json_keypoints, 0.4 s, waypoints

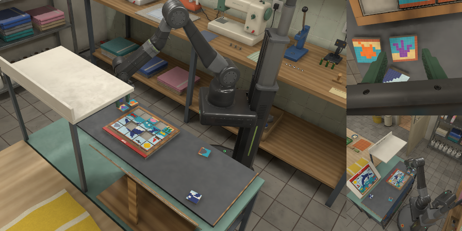R 588 84 54, -1 0 -100, 66 75 0, 56. Base. Camera 359 1422 1081, -2 -77 -63, -100 -2 6
{"arm": {"points": [588.6, 83.7, 174.1, 562.9, 55.2, 54.2, 612.9, 112.5, 54.0]}, "base": [0.0, 0.0, 0.000]}

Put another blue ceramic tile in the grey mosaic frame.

{"arm": {"points": [587.9, 84.7, 150.6, 562.3, 56.2, 30.7, 612.4, 113.5, 30.5]}, "base": [-0.1, 0.0, 0.000]}
